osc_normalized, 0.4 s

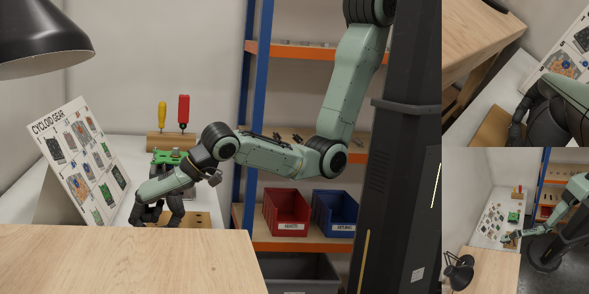R 114 568 24, 3 6 -100, 44 89 7, 0, tips 22 42 129, 25 65 131, 8 52 84, -13 49 75. Base. Camera -734 949 487, 81 -52 -26, -52 -85 7

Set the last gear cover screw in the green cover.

[0.094, -0.082, 0.208, 0.002, 0.000, -0.015, 0.99, 0.000, 0.000, 0.000, 0.000, 0.000, 0.000, 0.000, 0.000, -0.008, 0.000, 0.000, 0.000, 0.000, 0.000, 0.000]
